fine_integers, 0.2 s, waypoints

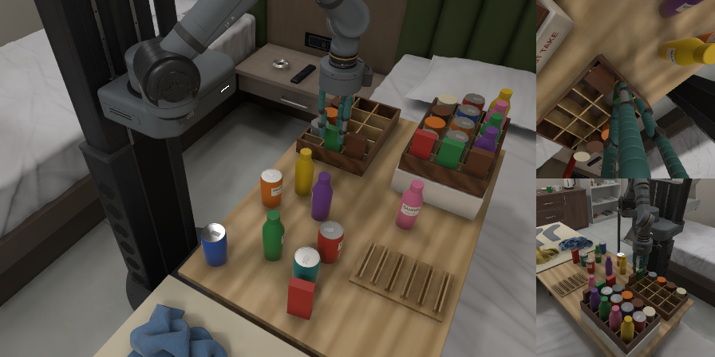R 403 235 898, 1 0 -100, 0 -100 0, 42. Base. Camera 719 -603 1562, -38 62 -69, 85 53 0
40303,23533,89814,31415,36,140,4184,0,0,0

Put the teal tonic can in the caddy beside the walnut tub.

40303,23533,91814,31431,161,-5,4187,-6,28,-1
